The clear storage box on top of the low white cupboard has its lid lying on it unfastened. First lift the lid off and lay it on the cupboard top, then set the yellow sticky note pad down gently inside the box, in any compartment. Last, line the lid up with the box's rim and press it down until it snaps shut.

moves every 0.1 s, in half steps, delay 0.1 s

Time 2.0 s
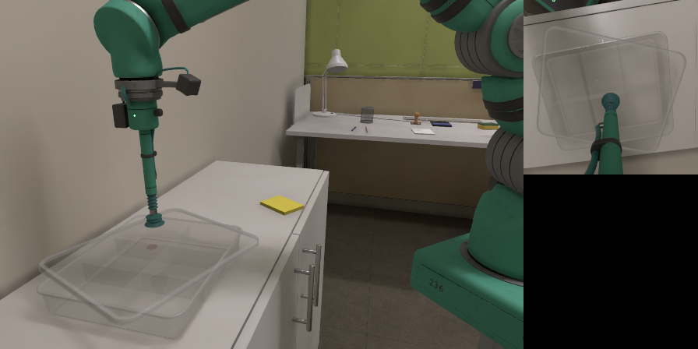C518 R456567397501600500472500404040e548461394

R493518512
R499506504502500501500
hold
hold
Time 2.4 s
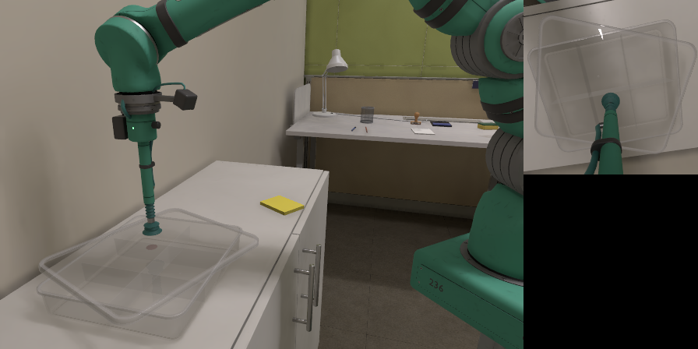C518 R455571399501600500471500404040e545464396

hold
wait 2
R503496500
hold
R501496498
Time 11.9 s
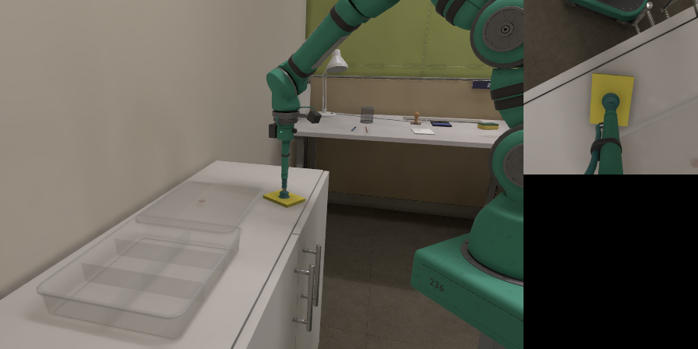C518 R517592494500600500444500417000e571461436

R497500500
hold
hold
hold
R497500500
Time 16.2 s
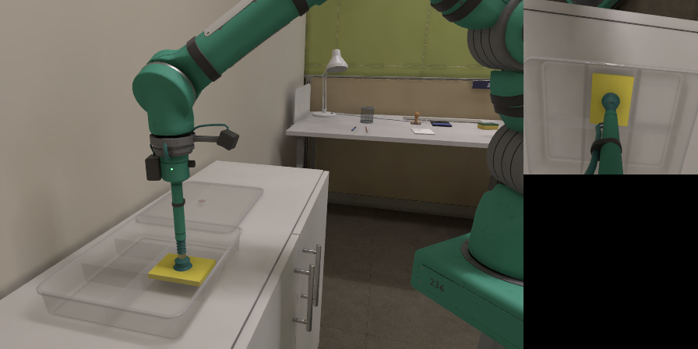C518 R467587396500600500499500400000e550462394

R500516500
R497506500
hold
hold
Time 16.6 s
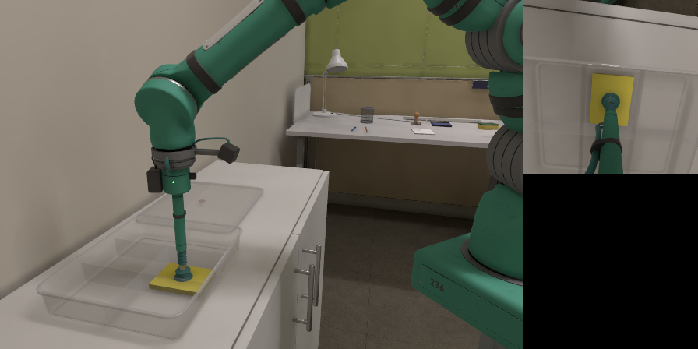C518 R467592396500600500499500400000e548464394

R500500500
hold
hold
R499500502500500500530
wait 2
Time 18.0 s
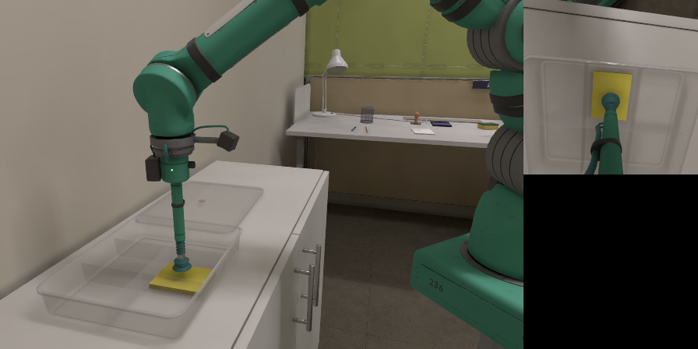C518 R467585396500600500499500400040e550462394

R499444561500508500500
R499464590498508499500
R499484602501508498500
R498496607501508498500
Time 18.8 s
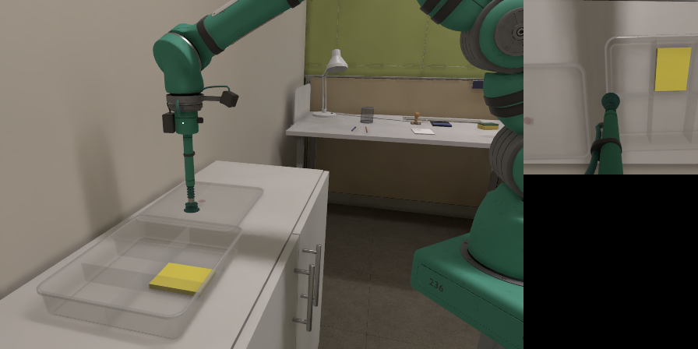C518 R466575438500600500486500401040e550462412

R498498607502508501500
R498498607502508501500
R498498607502508501500
R499502605501508498500
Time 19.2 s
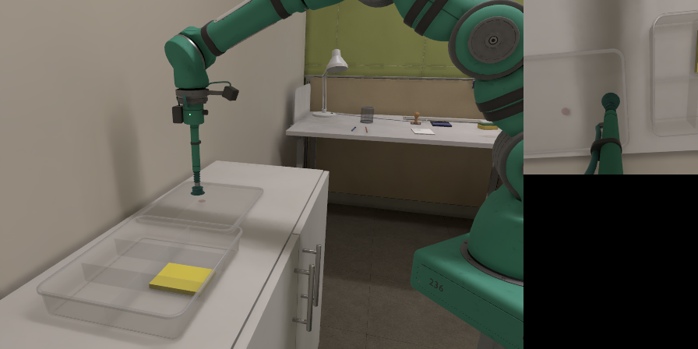C518 R465575462500600499480499402040e547468423

R499504605501508498500
R498514594502508501500
R499526574503506503500
R501534547502504501500
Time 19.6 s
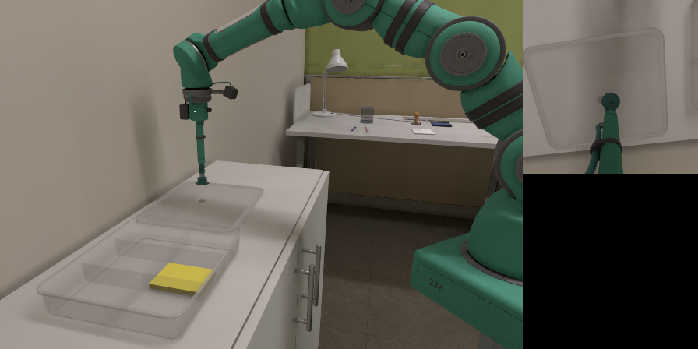C518 R464578481500600499475499403040e544475432

R501534521
R499524507
R500510500
hold
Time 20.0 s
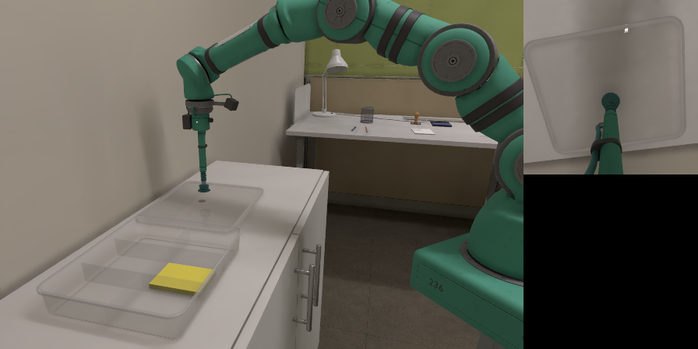C518 R464585486500600499474500403040e542481436

hold
hold
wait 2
R504496498
R504494498
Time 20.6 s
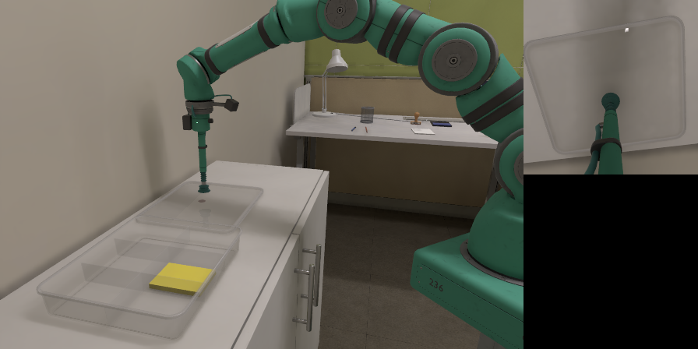C518 R464585486500600500474500403040e542480436

hold
hold
hold
R501510498500500500460
R501522498
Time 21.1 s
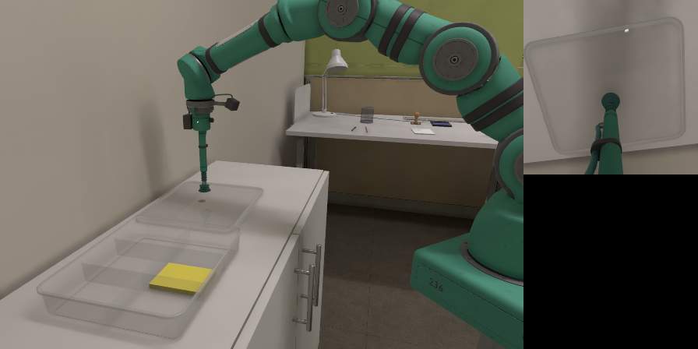C518 R464585486500600500474500403040e542481436

R501528498
R500526500
R500520500
R501512498
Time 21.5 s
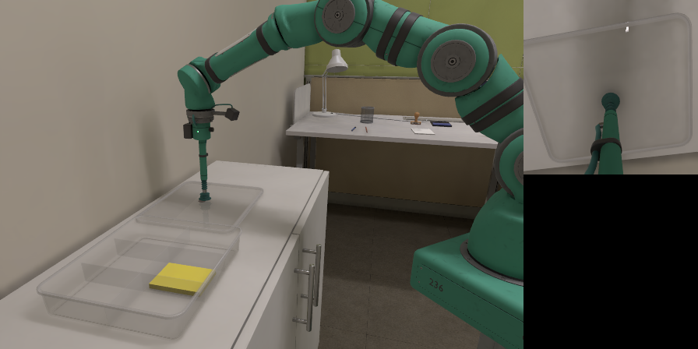C518 R464591486500600500474500403000e541483437

hold
hold
hold
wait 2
R499500502
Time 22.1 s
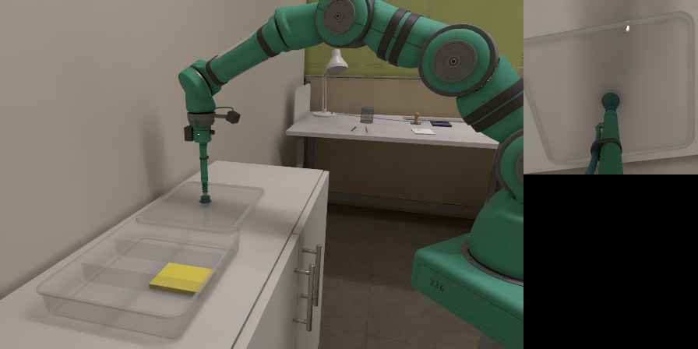C518 R465592485500600500474500403000e541483437

R497500503
hold
R497500500
hold
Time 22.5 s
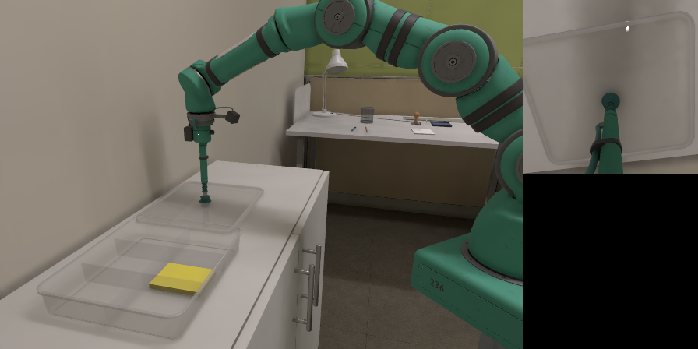C518 R464592486500600500474500404000e541483437

hold
R500488500
R500472500
R498452499
R498438493
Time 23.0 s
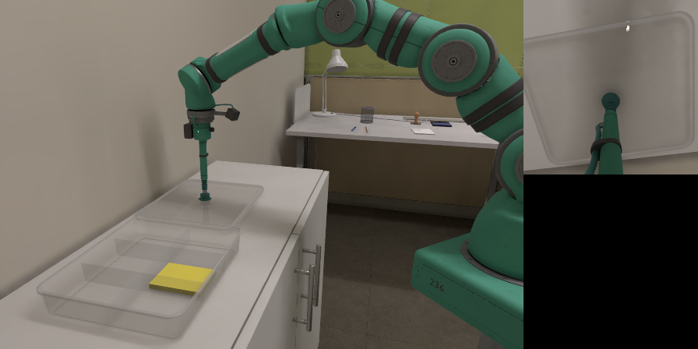C518 R464588486500600500474500404000e542481436

R496426473
R492426450
R488450423
R487478405
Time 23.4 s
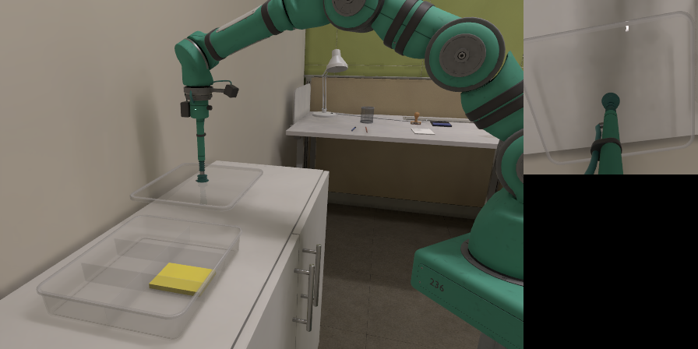C518 R463573478499600500474500404000e545473429

R485494398
R485498398
R485500398
R485498398
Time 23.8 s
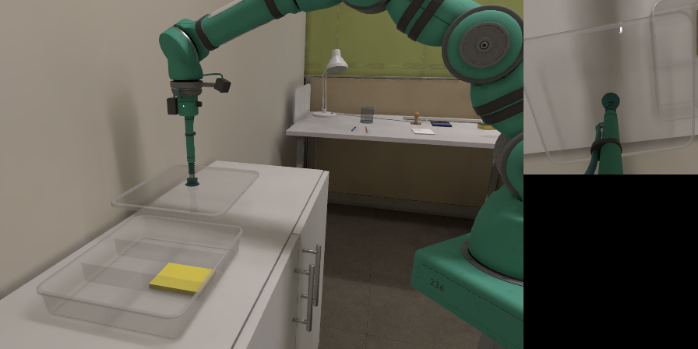C518 R461571455500600500474500404000e546467418

R485500398
R487500396
R485498398
R485500398
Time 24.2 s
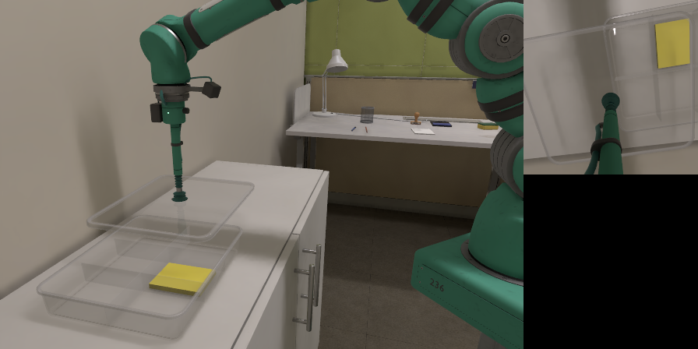C518 R458571435500600500474500404000e546465410

R485500398
R486500401
R488504413
R490508430
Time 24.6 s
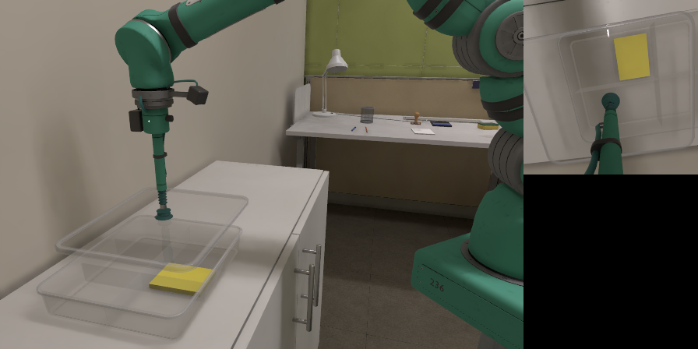C518 R455571410500600500474500404000e545464399

R492514452
R494516469500498500500
R496512486
hold
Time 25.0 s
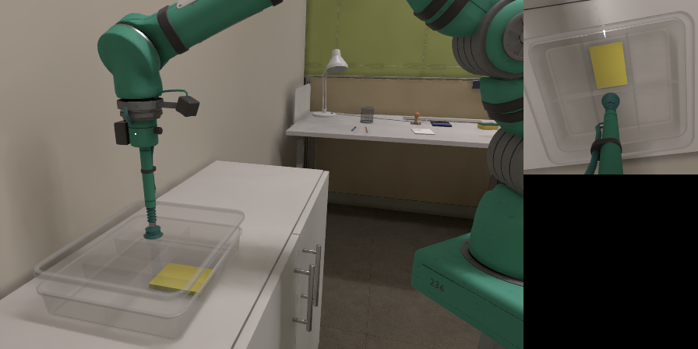C518 R454574401500600500474500403000e544465396

hold
hold
R500508500
R498516499
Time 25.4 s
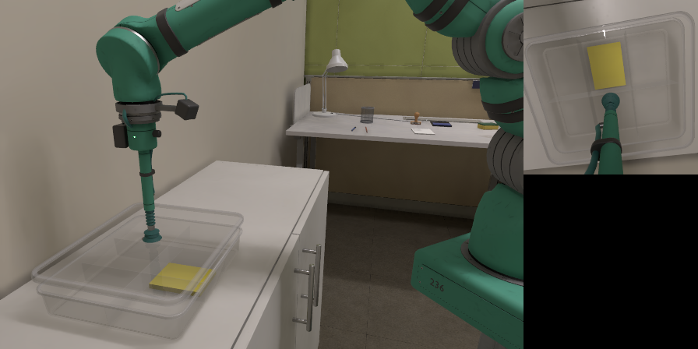C518 R454575400500600500475500403000e544466396

R498518499
R497514500
R499512502
R499510502
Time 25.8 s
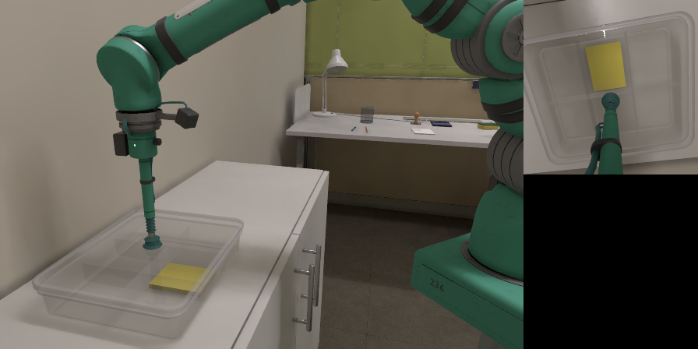C518 R454579400500600500475500403000e543467396

R499510502
R498510499
R500512500
R501518498
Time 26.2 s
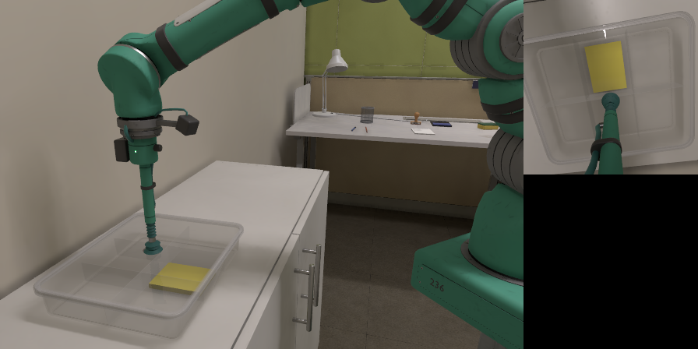C518 R454581400500600500475500403000e542467396

R503526500
R503534500
hold
R504534501
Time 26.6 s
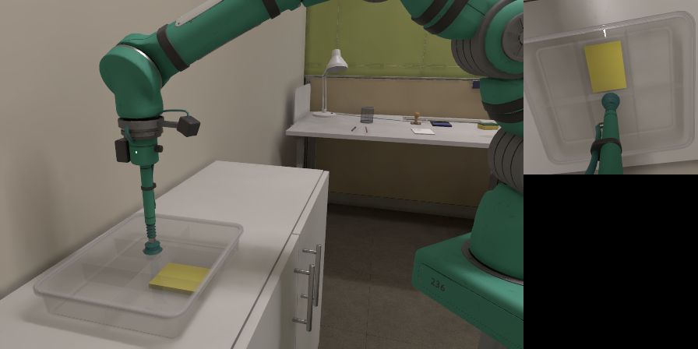C518 R454581400499600500475500403000e542468396

hold
hold
R506538499
R506544499
R507548498
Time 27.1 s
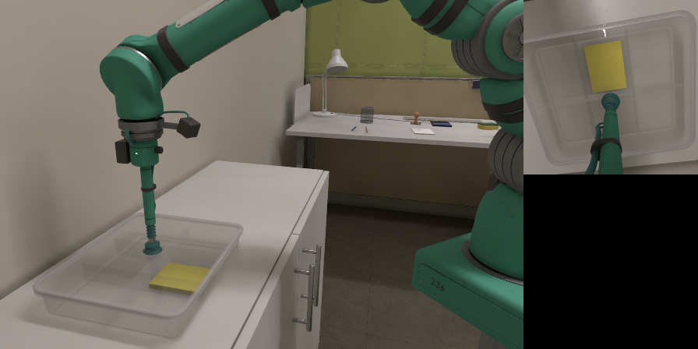C518 R454581400499600500475500403000e542468396

R508550499
hold
hold
hold
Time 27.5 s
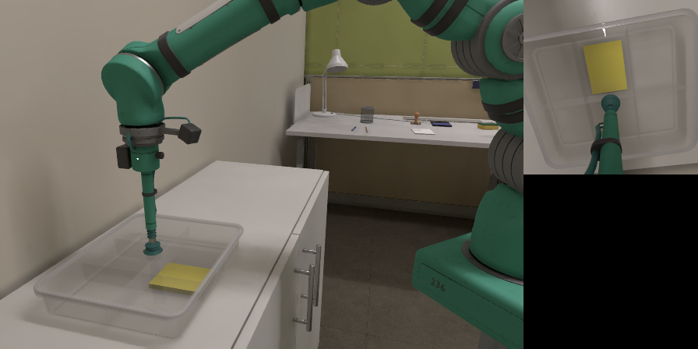C518 R454584400499600500475500403000e542468396

hold
R507538498500500497530
hold
hold
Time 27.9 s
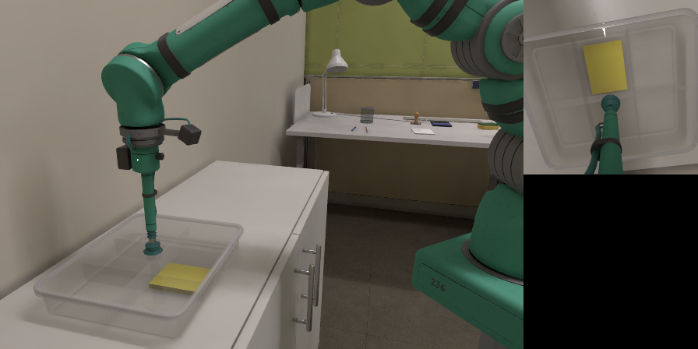C518 R454584400499600500475500403000e542469396

hold
hold
hold
R508526499
R508512499
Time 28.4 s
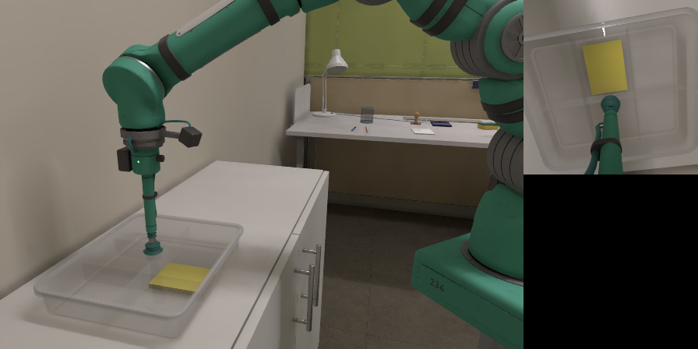C518 R454585400499600500474500403040e542468396

R508490499
R506460499
R506434499
R511418499
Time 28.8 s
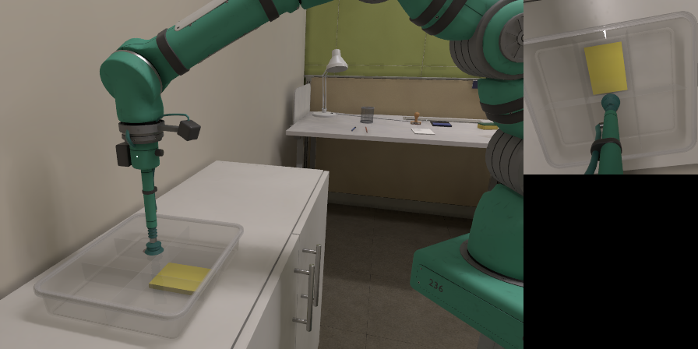C518 R455579400500600500474500403040e544465396

R518410500
R538414498
R557424497
R571438496
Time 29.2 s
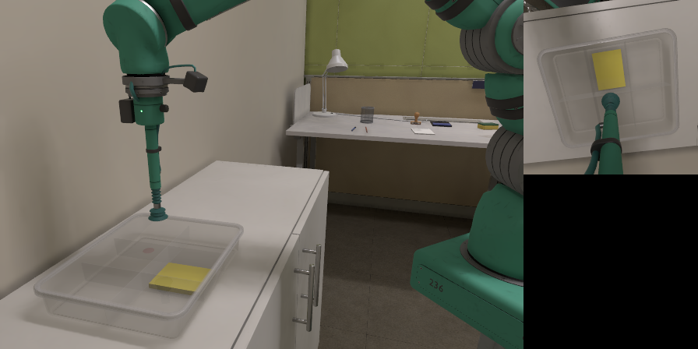C518 R461561400500600500474500403040e556456395

R578452496
R572462497
R561468498
R545478498
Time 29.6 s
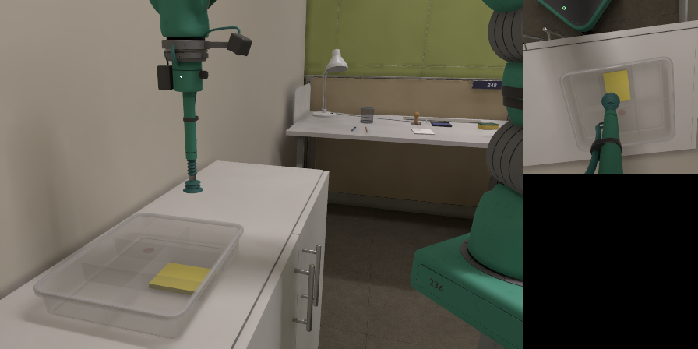C518 R475551399499600500475500403040e568449395

R531484497
R517492498
hold
hold
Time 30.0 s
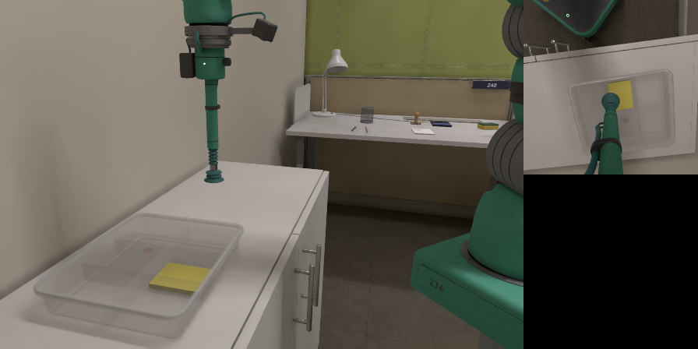C518 R482548399500600500475500403040e575446394

hold
hold
hold
hold
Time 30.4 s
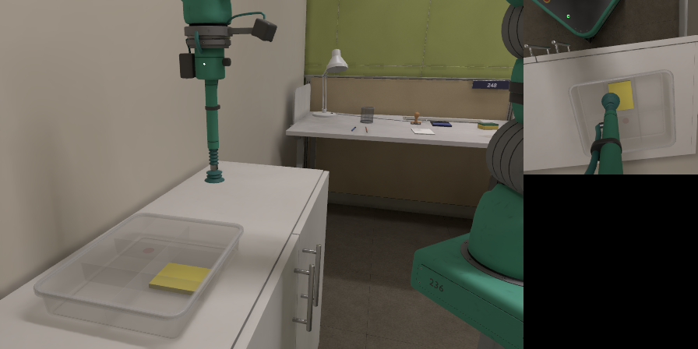C518 R482548399500600500475500403040e575446395

hold
hold
hold
hold
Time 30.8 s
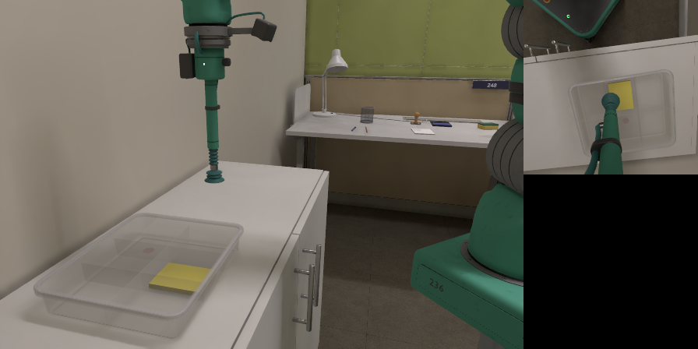C518 R482548399500600500475500403040e575446395

hold
hold
hold
hold
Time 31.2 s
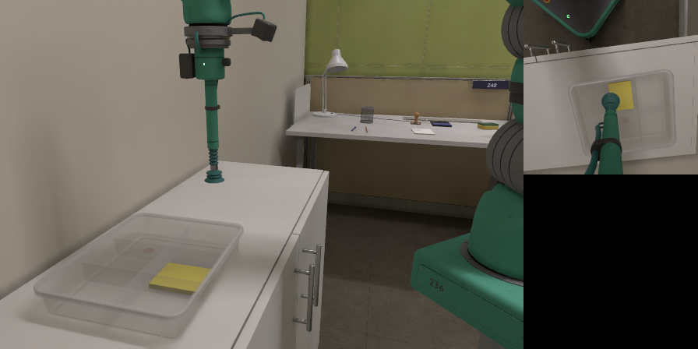C518 R482548399500600500475500403040e575446395

done
